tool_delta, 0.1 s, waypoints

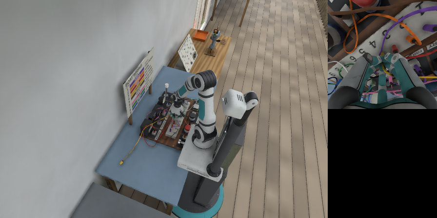R 152 1316 1055, -1 100 0, -93 -1 36, 1, tips 0 -8 144, 8 -3 145, 5 7 145, -5 7 145, -9 -3 145. Base. Camera 2196, 3 76 65, 100 -4 0

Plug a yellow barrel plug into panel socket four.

R500499502500500501499t500494500i502499497m501501497r499501497l498499497 B500500500
